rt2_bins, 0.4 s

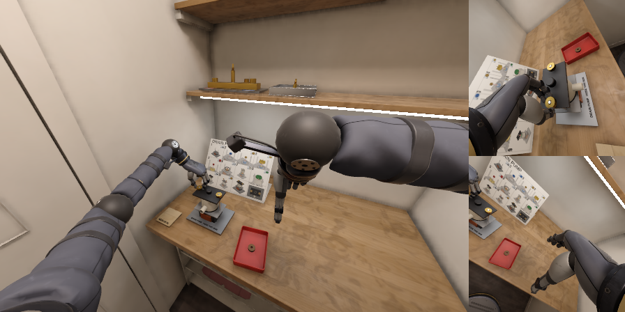R 441 36 382, 0 0 -100, 100 0 0, 96, tips 15 -12 123, 21 106 124, 4 106 125, -13 107 122, -28 104 102. L 614 409 172, 1 0 -100, -33 94 -1, 18, tips 15 -30 124, 24 -66 125, 6 -61 124, -10 -43 56, -22 -42 51. Base. Camera 136 36 652, 81 33 -48, 38 -93 0

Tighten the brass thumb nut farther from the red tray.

0 128 128 128 128 128 128 0 128 128 128 128 128 128 128 128 128 128 128 128 128 128 128 128 128 128 128 129 128 195 129 146 133 129 117 131 128 123 129 128 128 128 128 128 128 128 128 128
